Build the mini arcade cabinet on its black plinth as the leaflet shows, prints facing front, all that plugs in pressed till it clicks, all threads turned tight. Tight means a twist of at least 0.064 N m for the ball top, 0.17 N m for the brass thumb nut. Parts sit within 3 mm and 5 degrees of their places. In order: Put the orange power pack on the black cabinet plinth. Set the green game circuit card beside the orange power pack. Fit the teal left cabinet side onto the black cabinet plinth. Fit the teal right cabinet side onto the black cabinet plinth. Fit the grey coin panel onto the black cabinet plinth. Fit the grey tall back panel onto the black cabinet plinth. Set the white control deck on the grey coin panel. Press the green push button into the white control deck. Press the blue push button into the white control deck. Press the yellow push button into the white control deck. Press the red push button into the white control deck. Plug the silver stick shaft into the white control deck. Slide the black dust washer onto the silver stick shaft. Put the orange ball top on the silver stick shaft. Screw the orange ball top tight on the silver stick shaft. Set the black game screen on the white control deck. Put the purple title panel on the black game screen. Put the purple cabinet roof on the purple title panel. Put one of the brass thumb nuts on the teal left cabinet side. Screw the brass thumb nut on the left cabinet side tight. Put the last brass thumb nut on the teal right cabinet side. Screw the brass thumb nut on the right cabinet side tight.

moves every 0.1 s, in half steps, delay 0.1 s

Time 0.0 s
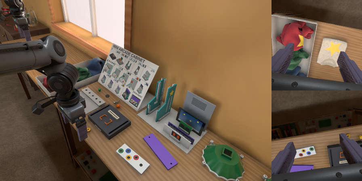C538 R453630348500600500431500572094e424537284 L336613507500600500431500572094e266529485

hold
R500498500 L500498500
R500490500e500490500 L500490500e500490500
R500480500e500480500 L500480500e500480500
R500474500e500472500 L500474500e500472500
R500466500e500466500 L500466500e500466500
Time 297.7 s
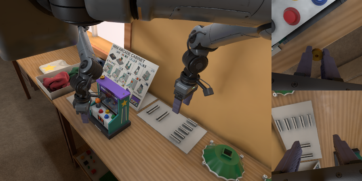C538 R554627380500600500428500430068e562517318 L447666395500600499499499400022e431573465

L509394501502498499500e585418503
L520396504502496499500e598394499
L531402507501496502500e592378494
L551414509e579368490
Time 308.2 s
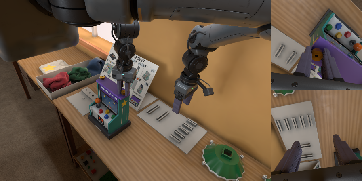C538 R554627380500600500428500430068e562518318 L493629403500600500410500543024e467516456

hold
L499500498500502500500
hold
L499500498500500500510
L499500498500494500507
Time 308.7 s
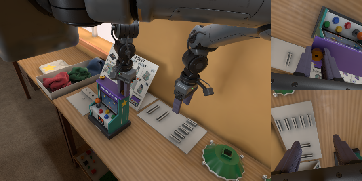C538 R554627380500600500428500430068e562518318 L493629403500600500419500558024e467514456

L499500498501480502500
L499500498501442502500
L501500502500406500500
L501500502500390500500
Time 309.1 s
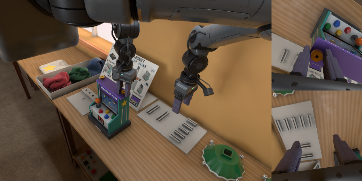C538 R554627379500600500428500430068e562518318 L493629403499600500408499540031e467517456

L501500502500388500500
L500500500500390500500
L500500500502390499500
L500502500502388499500
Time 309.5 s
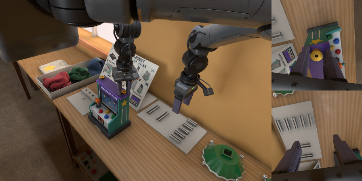C538 R554627380500600500428500430068e562518318 L493629403499600499410499457031e464525461

L500502500500388500500
L501500502500388500500e497506503
L501500502500388500500
L500500500500388500500e500500500
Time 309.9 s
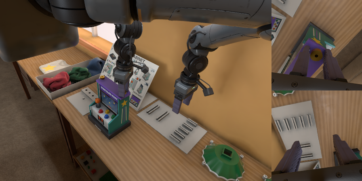C538 R554627380500600500428500430068e562518318 L493630403500600500474499403031e462531462

L498500501500388500500e503494497
L500498500502390499500e503494497
L500500500500388500500e501500497
L500500500500388500500e501500497
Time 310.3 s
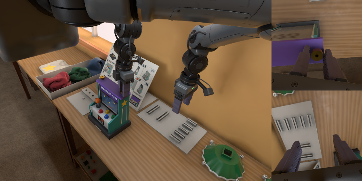C538 R554627380500600500428500430068e562518318 L493629403500600500556500417031e462531462

L500500500500388500500e500502500
L500500500500388500500e503496497
L500500500500388500500e500500500
L502498499500388500500e500500500
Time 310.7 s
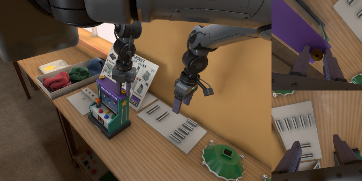C538 R554627380500600500428500430068e562518318 L493630403500600500598500479031e462530462

L500500500500388500500e500500500
L500500500500388500500e500500500
L500500500500390500500e502494499
L500500500500388500500e500500500
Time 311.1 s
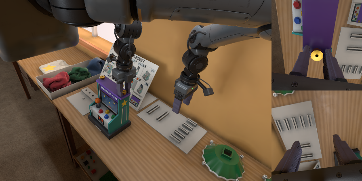C538 R554627380500600500428500430068e562518318 L493629403500600500579500561031e462531462

L500500500500396500500
L500500500500436500500
hold
L500500500500498500500
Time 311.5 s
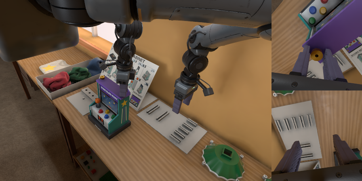C538 R554627380500600500428500430068e562518318 L493629403500600500511500599031e462533463

hold
L500500500500502500496
L500500500500506500500
L500500500500518500496e504488499
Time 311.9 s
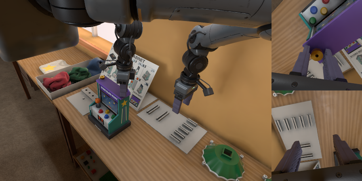C538 R554627380500600500428500430068e562518318 L493629403500600500510500599031e461533463

L500500500500556500500
L500500500498594501496
L500500500500610500500e510466493
L500500500500612500496
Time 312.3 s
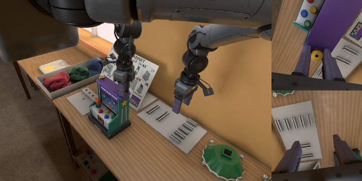C538 R554627380500600500428500430068e562518318 L493629403500600500558500581027e463529462

L500500500500610500500e514458485
L498500501500610500496
L500498500500612500500
Re500498500 L500498500500612500496e504488492
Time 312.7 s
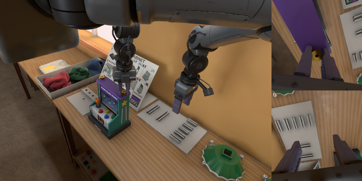C538 R554627379500600500428500430068e562518318 L493630403500600500598500520023e466520459

L500498500500612500505e501498497
L500498500500610500500e501498497
L500498500500610500500
L500498500500612500500
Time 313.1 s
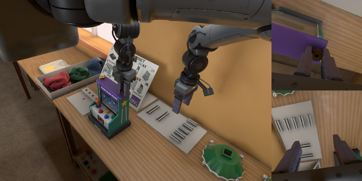C538 R554627380500600500428500430068e562518318 L493630403500600500572500430022e466518458

L500498500500612500500
L500500500500612500500
L500500500500612500500
L500500500500610500500
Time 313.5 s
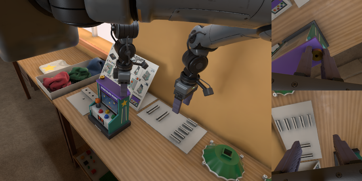C538 R554627380500600500428500430068e562518318 L493630403500600500493500400022e468512454

L500500500500610500500e485560538
L500500500500612500500
L499500503498612501500e489534520
Re503494501 L502500499500612500500e492524513
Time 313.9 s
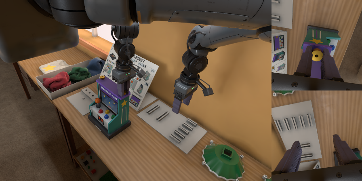C538 R554627380500600500428500430068e562518318 L493630403500600500420500440022e467516456

L500500500500610500500
L500500500500610500500
Re502500499 L500500500500612500500e494514508
L500500500500604500500
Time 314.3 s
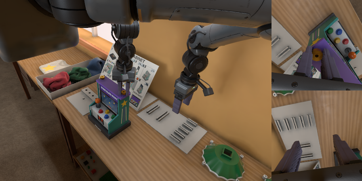C538 R554627380500600500428500430068e562517318 L493630403500600500402500521022e467515456

L498500501498564501500
L500500500500522500500
hold
hold
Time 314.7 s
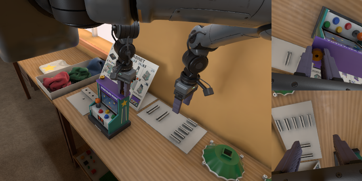C538 R554627380500600500428500430068e562517318 L493630403500600500418500557022e467517457

L500500500501494502510
L500498500500480500509
L500498500500442500500
L500498500500406500500
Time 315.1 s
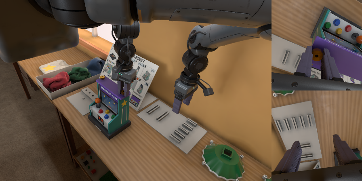C538 R554627379500600500428500430068e562517318 L493630403500600500411500546024e467518457

L500500500500392500500
L500502500500388500500
L500500500500388500500
L500500500500388500500
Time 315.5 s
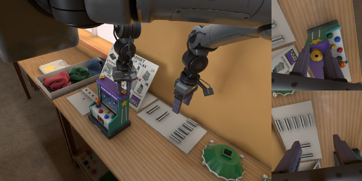C538 R554627380500600500428500430068e562517318 L493630403500600500406500465031e464525461

L500500500500388500500e491528505
L500500500500388500500e496510501
L500500500500388500500e500500500
L500500500500390500500e500502500
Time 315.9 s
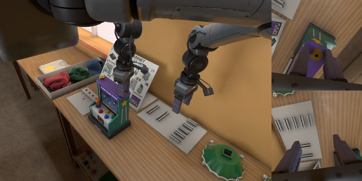C538 R554627380500600500428500430068e562517318 L493629403500600500456500410031e462531462

L500500500500390500500e500500500
L500500500500388500500e501500497
L500500500500388500500e501500497
L500500500500388500500e500500500
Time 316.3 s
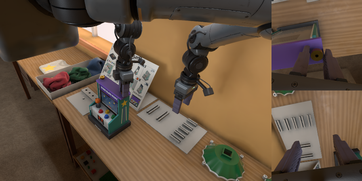C538 R554627380500600500428500430068e562517318 L493630403500600500549500413031e462531463

L500500500501388502500e503494497
L500500500501388502500e500502500
L500498500500388500500e500500500
L498500501500388500500e500500500
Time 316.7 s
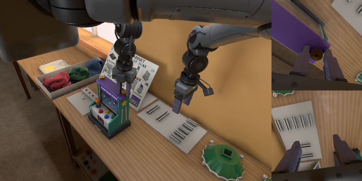C538 R554627379500600500428500430068e562517318 L493630403500600500598500481031e462531462

L500500500500388500500e503494497
L500500500500388500500e500500500
L500498500500388500500e500500500
L500500500500388500500e498506501
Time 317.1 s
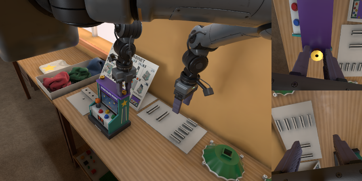C538 R554627380500600500428500430068e562517318 L493629403500600500578500562031e462530462

L500500500500388500500e503494497
L500500500500396500500
L500500500500436500500
hold
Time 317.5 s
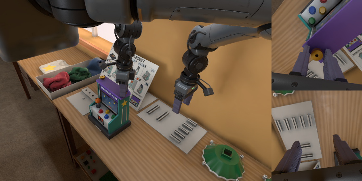C538 R554627380500600500428500430068e562517318 L493629403500600500517500599031e462531462

hold
hold
L500500500500506500496e503492497
L500500500500520500500e505486496
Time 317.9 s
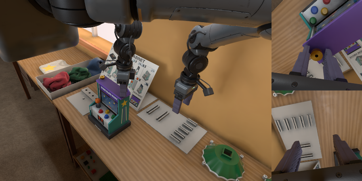C538 R554627380500600500428500430068e562517318 L493630403500600500508500600031e462532463

L500500500500558500496
L500500500500594500500
L500500500500608500500e512464490
L500500500500610500496
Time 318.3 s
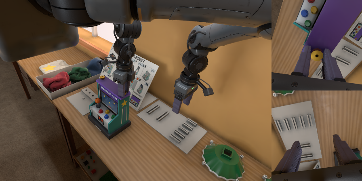C538 R554627380500600500428500430068e562517318 L493630403500600500557500582027e463528462

L500500500500612500500
L500500500500612500496e512460484
L500500500500612500500e508474487
L500500500500612500496e505490494
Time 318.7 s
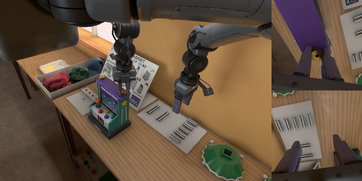C538 R554627380500600500428500430068e562517318 L493630403500600500598500521024e466519458

L500500500500612500500
L500500500500612500496e501500497
L500500500500612500500e497514505
Re503498501 L500500500500612500496e497510505
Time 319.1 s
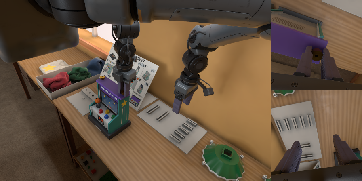C538 R554627380500600500428500430068e562517318 L493630403500600500572500431023e467517457

Re502500499 L500500500500612500500e499504503
Re502500499 L500500500500612500505e499504503
Re501498502 L500500500500612500500e498502501
L500500500500612500500e499498498
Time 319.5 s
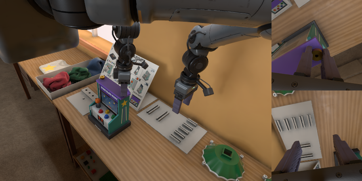C538 R554627380500600500428500430068e562517318 L493630403500600500505500400022e466519458

L500500500500612500500e501500497
L500500500500612500500e501498497
Re501502497 L500500500500612500500e500502500
L500500500500612500500e501500497
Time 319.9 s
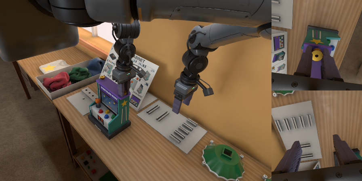C538 R554627380500600500428500430068e562517318 L493630403500600500427500431022e466518458

Re503498501 L500500500500612500500e500498500
L500500500500612500500e501500497
L500500500500612500500e503496495
L500500500500604500500
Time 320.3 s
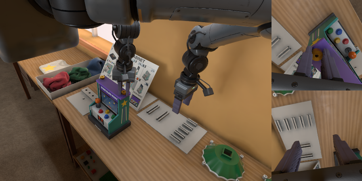C538 R554627380500600500428500430068e562517319 L493630403500600500402500522022e466518458

Re499508496 L500500500500564500500
L500500500500522500500
hold
hold
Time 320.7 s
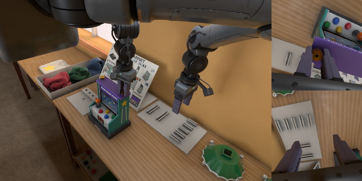C538 R554627379500600500428500430068e562518318 L493630403500600500418500558022e467516456

L500500500500494500510
L500500500500480500509
L500500500500442500500
L500500500500406500500
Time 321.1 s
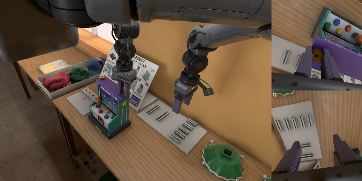C538 R554627380500600500428500430068e562517318 L493630403500600500411500547024e467516457

L500500500500390500500
L500500500500388500500
L500500500500388500500
L500500500500388500500
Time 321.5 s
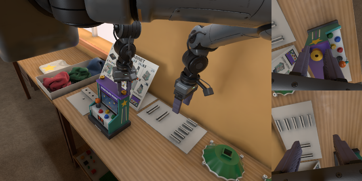C538 R554627380500600500428500430068e562517318 L493630403500600500406500465031e464524460

L500500500500390500500
L500500500500390500500e495514504
L500500500500388500500e498506501
L500500500500388500500e501500497
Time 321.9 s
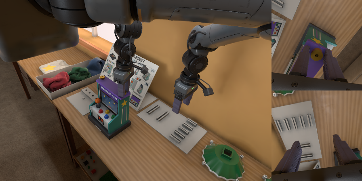C538 R554627380500600500428500430068e562517318 L493630403500600500465500406031e462531463

L500500500500388500500e501502497
L500500500500388500500e503494497
L500500500500388500500
L500498500501388502500e501500497
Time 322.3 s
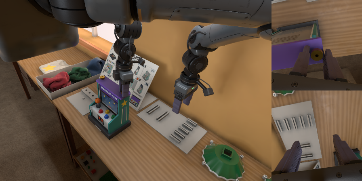C538 R554627380500600500428500430068e562517318 L493630403500600500548500413031e462530462

L500500500501388502500e501500497
L500500500502388499500e503494497
L498502501500388500500e500502500
L500500500500388500500e500500500
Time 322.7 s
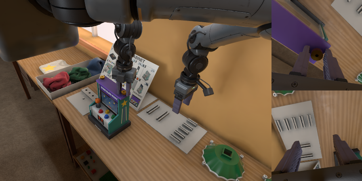C538 R554627380500600500428500430068e562517318 L493630403500600500598500480031e462531462

L501500502500388500500e500498500
L500500500500390500500e502494499
L500500500500388500500e500502500
L500498500500388500500e501500497
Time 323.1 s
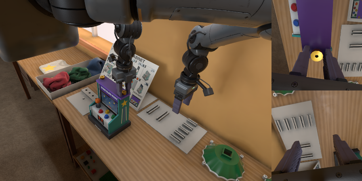C538 R554627380500600500428500430068e562517318 L493630403500600500579500562031e462530462

L500500500500388500500e498506501
L500500500500396500500e500500500
L500500500500436500500e505488496
hold
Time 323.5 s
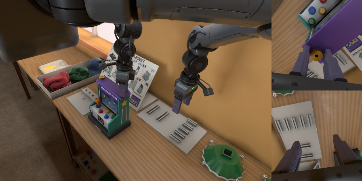C538 R554627380500600500428500430068e562517318 L493630403500600500517500599031e462531462

hold
hold
L500500500500506500496
L500500500500520500500
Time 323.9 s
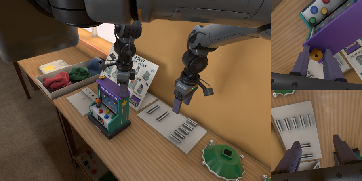C538 R554627380500600500428500430068e562517318 L493630403500600500509500600031e463530462

L500500500500556500496
L500500500500594500500
L500500500500610500496e513462488
L500500500500612500496
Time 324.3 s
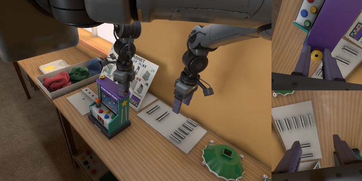C538 R554627380500600500428500430068e562517318 L493630403500600500558500582027e464527461

L500500500500612500500
L500500500500612500496e508476487
L500500500500612500500e504486492
L500500500500610500500e501498497
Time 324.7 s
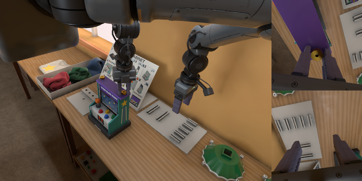C538 R554627380500600500428500430068e562517318 L493630403500600500598500519027e466519458

L500500500500610500496e501498497
Re499498498 L500500500500612500500e498502501
L500500500500614500496e498504501
L500500500500612500505e501498497
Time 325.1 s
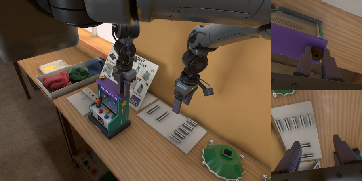C538 R554627380500600500428500430068e562517318 L493630403500600500572500430024e466519458

L500500500500612500500e501500497
L500500500500612500500e501498497
L500500500500612500500e501500497
L500500500500612500500e496508501
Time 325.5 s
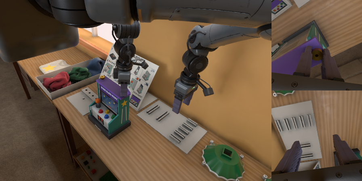C538 R554627380500600500428500430068e562517318 L493630403500600500493500400024e466518458

L500502500500612500500e501502497
L500502500500612500500e501502497
L500502500500612500500e501500497
L500502500500612500500e501502497
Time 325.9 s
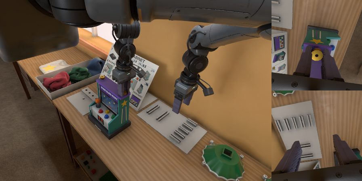C538 R554627380500600500428500430068e562517318 L493630403500600500420500440024e466519458

Re501500502 L500502500500612500500e498502501
L500502500500614500500
L500502500500614500500e501502497
L500502500500604500500e499510503
